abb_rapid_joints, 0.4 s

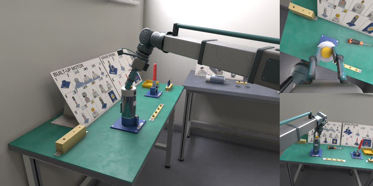R joints 27 95 148 148 18 -79 129, 808 -307 214, 37 15 -91, 38 -92 0, 35. Torso joints 651. Base. Camera 452 498 500, 33 -88 -35, -93 -35 2
MoveAbsJ [26.9,94.7,148.4,148.4,18.2,-79.2,129.4], vmax, fine, tool0;
g_MoveTo 34.6;
Set_torso [650.6];
Set_base [0.0,0.0,0.0];

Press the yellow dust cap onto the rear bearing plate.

MoveAbsJ [26.8,94.9,147.9,147.9,17.7,-79.1,129.5], vmax, fine, tool0;
g_MoveTo 49.8;
